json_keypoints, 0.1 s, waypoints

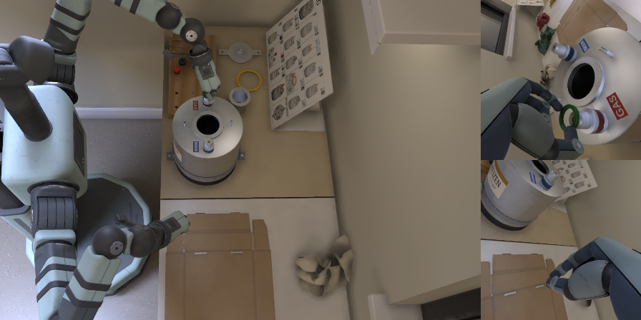R 360 -265 1048, 0 0 -100, 83 56 0, 0, tips 13 37 104, 14 46 105, 5 37 57, -8 35 50. L 498 131 1043, 17 5 -98, -23 97 1, 16, tips 14 -19 91, 14 -57 92, 5 -38 53, -9 -36 47. Base. Camera 372 -599 2264, 14 38 -91, 99 -14 9
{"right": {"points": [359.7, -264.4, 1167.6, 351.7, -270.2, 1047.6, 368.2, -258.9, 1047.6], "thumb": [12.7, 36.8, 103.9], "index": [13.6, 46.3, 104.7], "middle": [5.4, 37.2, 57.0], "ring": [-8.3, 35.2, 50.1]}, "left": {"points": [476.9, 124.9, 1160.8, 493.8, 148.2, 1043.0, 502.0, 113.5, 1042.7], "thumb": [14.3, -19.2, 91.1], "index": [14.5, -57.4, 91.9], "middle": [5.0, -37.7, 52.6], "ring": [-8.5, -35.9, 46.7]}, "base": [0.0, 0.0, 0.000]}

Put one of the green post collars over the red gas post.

{"right": {"points": [359.6, -265.0, 1167.5, 351.7, -270.4, 1047.5, 368.6, -258.9, 1047.6], "thumb": [12.6, 39.1, 102.8], "index": [13.8, 43.7, 103.8], "middle": [5.4, 37.2, 57.1], "ring": [-8.2, 35.3, 49.6]}, "left": {"points": [482.4, 127.6, 1158.9, 496.9, 141.9, 1040.2, 501.6, 121.7, 1040.2], "thumb": [14.6, -22.0, 89.4], "index": [15.2, -52.5, 90.2], "middle": [5.0, -37.7, 52.5], "ring": [-8.5, -35.0, 47.4]}}
